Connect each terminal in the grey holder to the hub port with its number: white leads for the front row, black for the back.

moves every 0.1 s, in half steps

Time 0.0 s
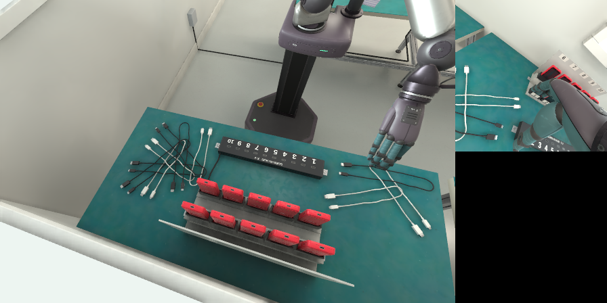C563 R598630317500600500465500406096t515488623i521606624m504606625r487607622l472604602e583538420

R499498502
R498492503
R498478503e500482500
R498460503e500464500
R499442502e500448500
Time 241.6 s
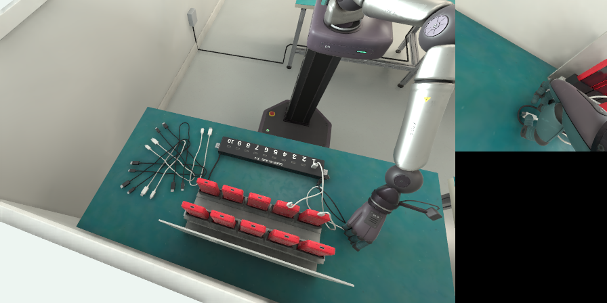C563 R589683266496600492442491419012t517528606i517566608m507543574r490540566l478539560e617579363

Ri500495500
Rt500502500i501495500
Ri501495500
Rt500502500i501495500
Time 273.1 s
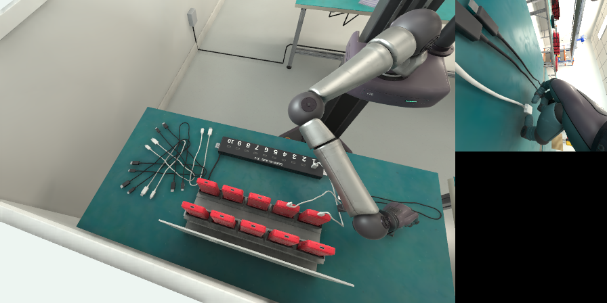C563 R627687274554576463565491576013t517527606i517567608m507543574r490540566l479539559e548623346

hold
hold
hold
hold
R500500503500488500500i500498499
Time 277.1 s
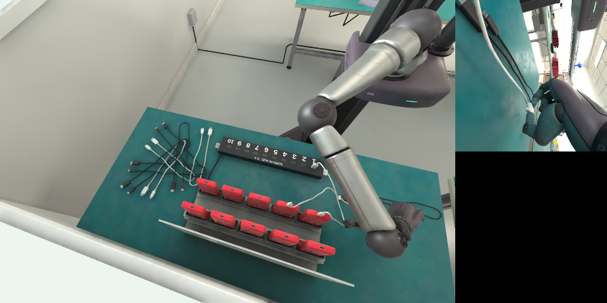C563 R628680275562575478542491590005t517532606i518559608m507544567r490542560l478541555e553619337

hold
R501454506t500502499i501496498m500499501
R502408511t500505498i501494497e481460513
R504366515t501507497i502492496m500500499r500500498l500500498e475438514
R504350515m500500497r500501497e477428511
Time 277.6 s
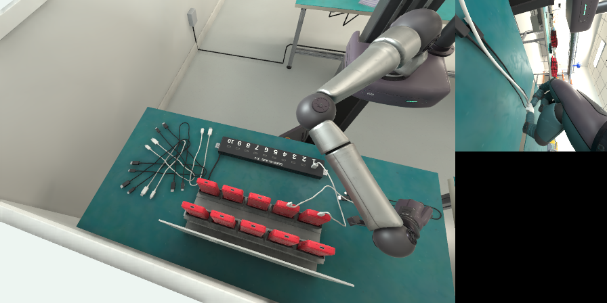C563 R628670275562575478542491590004t517533606i518559608m507544567r490542560l478541554e551614338

R505344514t500508496i502490495l500501498e480424510
R505342514m500501497r500501498l500501498e486426505
R503342512
R504350511t500510495i501488493
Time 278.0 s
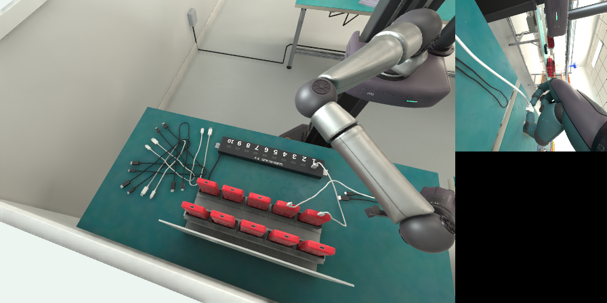C563 R628647277562575478543491590004t517533606i519559608m507545563r490543557l478542552e548603340

R504388508t501511494i502487492
Rt501513493i503485491r500500499
R502472504t502515492i503483490
R500490503t501511495i500488493m500500499r500501499l500500499
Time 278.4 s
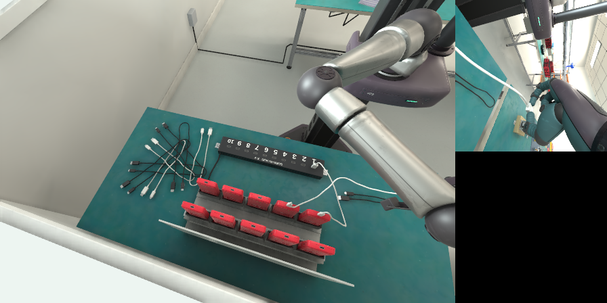C563 R629633278562575478542491590004t516533606i520559609m507545563r490543556l478542551e547596340

Rt501507496i500490494
hold
B499499500
B495494500
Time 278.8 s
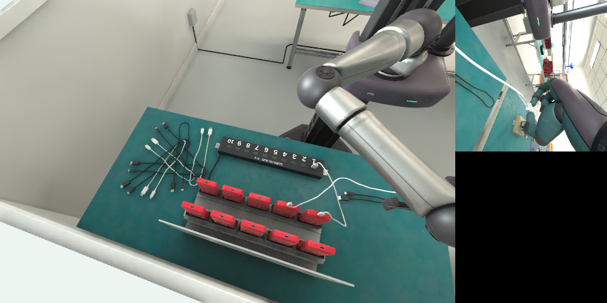C563 R629633278562575478542491590004t516533606i519559609m507545562r490544555l478542550e547596341

B486484500
B476472500
B468462500
B462455500
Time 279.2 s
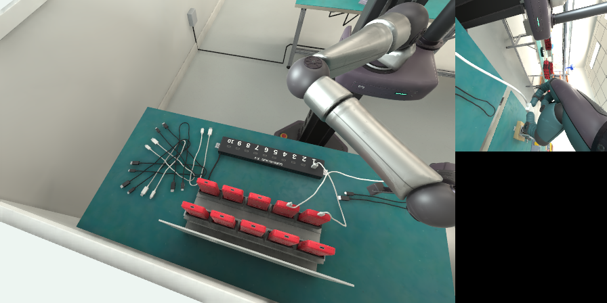C563 R622633289562575479542491590004t516533607i518559609m507545562r490544555l478542550e540596352

B459452500
B459452500
B463456500
B469463500
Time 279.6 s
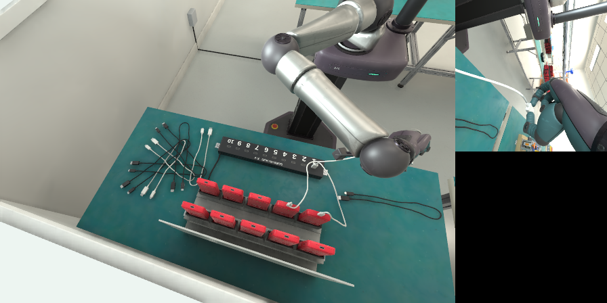C563 R608632311562575478542491590004t516533607i518559609m507545562r490544555l478542550e526596373

B477473500
B487485500
hold
hold
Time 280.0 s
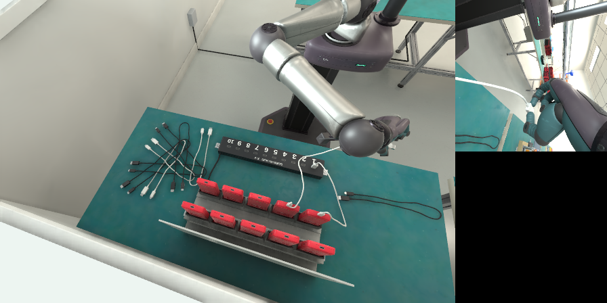C563 R602632319562575478542491590004t516533607i518559609m507545562r490544555l478542550e521596381

hold
hold
hold
hold
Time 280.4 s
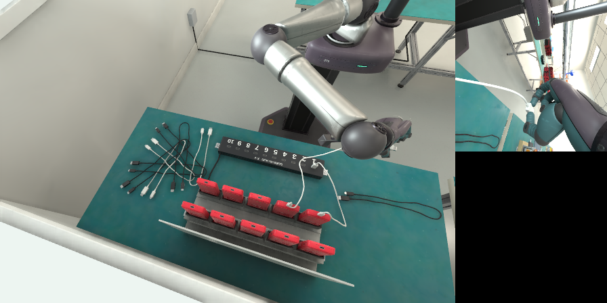C563 R603633318562575478542491590004t516533607i518559609m507545562r490544555l478542550e521596381

hold
hold
hold
hold
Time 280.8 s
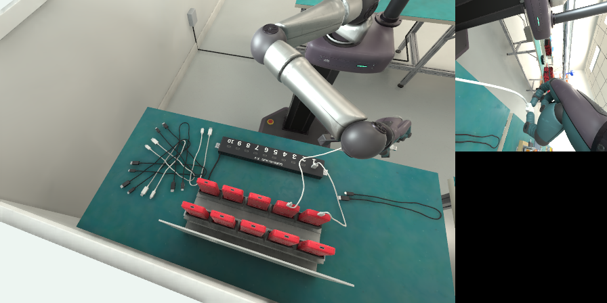C563 R603633318562575478542491590004t516533607i518559609m507545562r490544555l478542550e521596381

R495494504497490510500
R489490504493480520500
R485488504490472530500
R482492504487468535500
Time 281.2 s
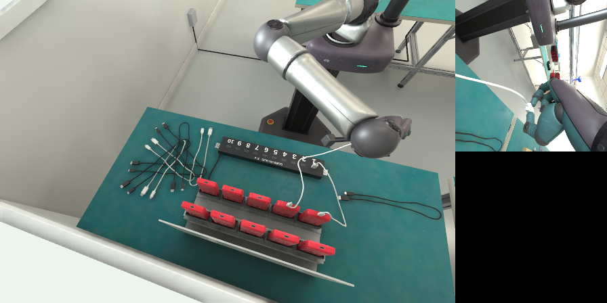C563 R601632319557580482534497594004t516533607i518559609m507545562r490544555l478542550e523592379

R479496505484466538500
R479498505484466538500
R476500505482466539500
R475502507482466539500
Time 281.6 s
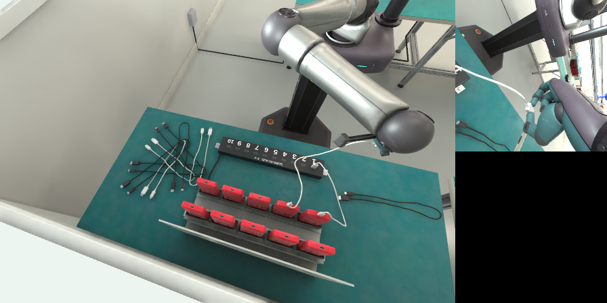C563 R597632319543589483516511598004t516533607i518559609m507545562r490544555l478542550e527583375

R471504509480466537500
R470506510480466537500
R467508511478468536500
R466510510478468536500e509464504
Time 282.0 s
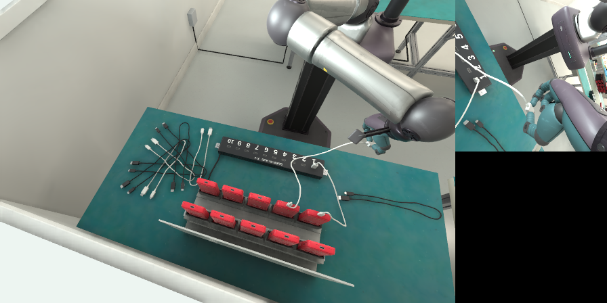C563 R592634320529594480496522597004t516533607i518559609m507545562r490544555l478542550e529576374

R463512510477468535500e508466506
R463514510477466535500e503472510
R462516512477466535500
R461518513478466536500
